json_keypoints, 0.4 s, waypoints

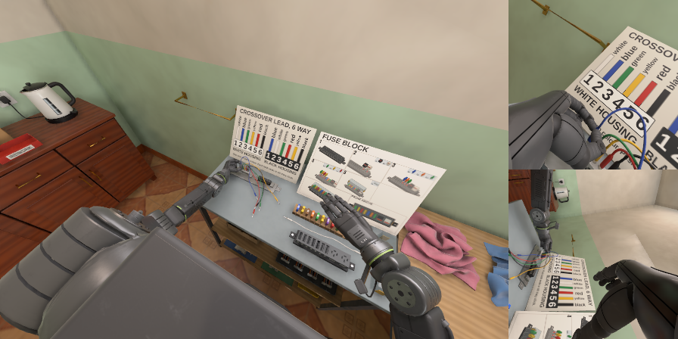R 418 -64 243, 73 27 -63, 11 86 50, 81, tips 13 -10 103, 18 89 104, 3 90 105, -11 90 102, -24 88 86. L 586 367 60, 77 -58 -25, -60 -80 0, 0, tips 16 -33 91, 16 -45 92, 6 -38 53, -8 -36 47, -18 -35 43. Base. Head 29 50. Camera 119 38 699, 56 31 -77, 48 -88 0
{"right": {"points": [330.4, -96.8, 319.3, 412.1, -107.6, 218.6, 423.0, -20.9, 268.4], "thumb": [12.6, -10.4, 103.3], "index": [17.7, 89.0, 104.3], "middle": [3.3, 89.7, 105.3], "ring": [-10.5, 89.9, 102.2], "little": [-23.6, 87.9, 85.7]}, "left": {"points": [493.0, 436.5, 91.0, 579.6, 358.6, 60.4, 591.6, 374.6, 60.4], "thumb": [16.3, -32.7, 90.8], "index": [16.1, -45.3, 92.0], "middle": [5.7, -37.8, 53.1], "ring": [-8.3, -36.4, 47.2], "little": [-18.3, -34.9, 42.8]}, "base": [0.0, 0.0, 0.000], "head": [0.504, 0.873]}

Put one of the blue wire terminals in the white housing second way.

{"right": {"points": [330.6, -96.9, 319.3, 412.1, -107.7, 218.5, 423.1, -21.0, 268.3], "thumb": [12.5, -10.3, 103.3], "index": [17.8, 89.0, 104.3]}, "left": {"points": [493.6, 438.1, 87.4, 577.7, 358.6, 54.1, 590.1, 374.2, 54.2], "thumb": [15.8, -43.4, 83.9], "index": [17.8, -34.7, 85.2], "middle": [5.7, -37.7, 52.3], "ring": [-8.3, -36.5, 47.1], "little": [-18.0, -35.1, 43.1]}, "head": [0.503, 0.873]}
